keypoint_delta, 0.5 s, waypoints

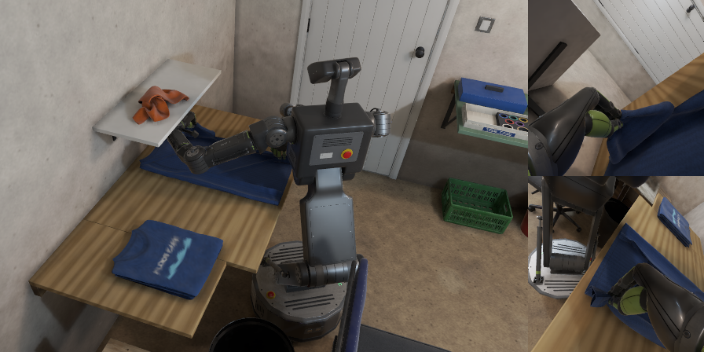R 182 1268 1636, 7 98 17, -31 19 -93, 0, tips 15 39 125, 22 51 126, 5 50 126, -13 47 121, -28 49 109. L -259 1214 1777, 16 79 59, -24 62 -75, 0, tips 14 -42 124, 22 -52 126, 4 -49 126, -13 -47 122, -28 -49 109. Base. Camera 1327, 5 65 76, 100 -7 0

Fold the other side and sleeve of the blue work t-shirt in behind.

R497503491502498506502499507t507544473i495473485m500486492r500501500l500501500 L492504476501500500501500500t508456472i497526486m502515491r500499500l500499500 B500500500
